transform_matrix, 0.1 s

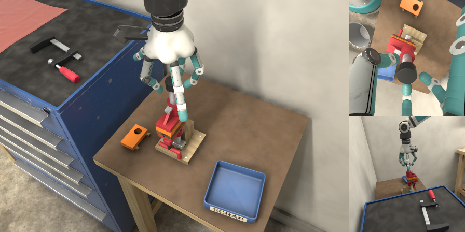R 644 -12 1046, 0 0 -100, 97 -22 0, 48, tips 0 -32 146, 111 -36 131, 19 26 146, -19 26 146, -113 -36 129. Base. Camera 338 -395 1504, 40 51 -76, 74 -67 -5
matrix: 0.224 0.975 0.001 0.644 0.975 -0.224 -0.003 -0.012 -0.003 0.002 -1.000 1.046; gripper: 0.048; thumb: 0.000 -0.032 0.146; index: 0.111 -0.036 0.131; middle: 0.019 0.026 0.146; ring: -0.019 0.026 0.146; little: -0.113 -0.036 0.129
base: 0.000 0.000 0.000

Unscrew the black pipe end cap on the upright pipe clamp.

matrix: 0.629 0.777 0.001 0.645 0.777 -0.629 0.001 -0.012 0.001 0.001 -1.000 1.046; gripper: 0.049; thumb: 0.000 -0.033 0.146; index: 0.114 -0.037 0.128; middle: 0.018 0.026 0.147
